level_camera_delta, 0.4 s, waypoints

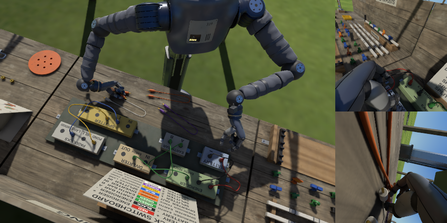R -178 1065 599, 73 52 -44, 52 -1 85, 3, tips 15 34 125, 15 62 125, 7 43 74, -10 40 66, -21 39 60. L 343 868 248, -47 70 -54, -77 -3 63, 16, tips 15 -25 124, 15 -69 125, 7 -43 74, -10 -40 66, -22 -39 60. Base. Camera 1081, 8 90 43, 100 -9 0

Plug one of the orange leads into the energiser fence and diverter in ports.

R500504503499500501497t501519493i502484495m500500498r500500498l500500498 L499500500500500500501t500501500i499500500m500500500r500500500l500500500 B500500500
